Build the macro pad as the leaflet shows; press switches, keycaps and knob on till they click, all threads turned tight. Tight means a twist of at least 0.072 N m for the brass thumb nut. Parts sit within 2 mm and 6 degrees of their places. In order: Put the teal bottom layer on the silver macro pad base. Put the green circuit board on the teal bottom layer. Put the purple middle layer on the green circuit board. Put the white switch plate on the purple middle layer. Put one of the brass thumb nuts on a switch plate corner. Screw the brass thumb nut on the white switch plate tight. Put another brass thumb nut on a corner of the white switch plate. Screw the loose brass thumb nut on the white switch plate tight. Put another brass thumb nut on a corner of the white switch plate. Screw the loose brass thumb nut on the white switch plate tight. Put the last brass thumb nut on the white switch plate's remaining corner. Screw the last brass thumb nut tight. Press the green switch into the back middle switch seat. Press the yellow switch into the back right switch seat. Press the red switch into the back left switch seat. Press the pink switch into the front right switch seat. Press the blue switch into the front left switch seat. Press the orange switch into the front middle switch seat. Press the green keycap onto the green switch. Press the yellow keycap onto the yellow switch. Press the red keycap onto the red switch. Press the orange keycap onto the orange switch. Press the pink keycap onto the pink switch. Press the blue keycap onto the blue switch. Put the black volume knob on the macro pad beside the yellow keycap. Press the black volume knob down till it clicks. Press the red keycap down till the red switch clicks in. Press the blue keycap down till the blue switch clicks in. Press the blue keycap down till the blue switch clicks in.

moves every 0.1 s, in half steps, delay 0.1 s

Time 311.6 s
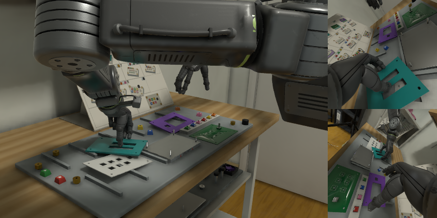C517 R526553481500600500415500447081t513490603i518589604m503590605r489590602l476588586e614490515 L475579438503600499482499402041t512486605i520434605m505432605r492466555l482467550e471503349

Lt502478494i499512498m500510497l501500498
L500500498i499511498l501499498
Lr500500498
Lm499510498r500500498l500500498
Lr500500498l500500498
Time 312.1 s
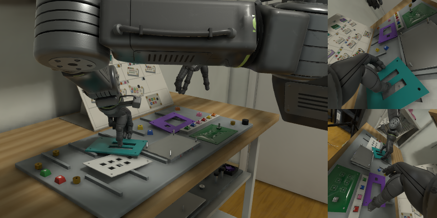C517 R526553481500600500415500447081t513490603i518589604m503590605r489590602l476588586e614490515 L475579438503600499482499402041t511486604i520434605m506432605r492466552l483466547e471504349

hold
Lt503478495r500500498l500500498
hold
Lr500499498l501502501
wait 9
L502494498
L502486498
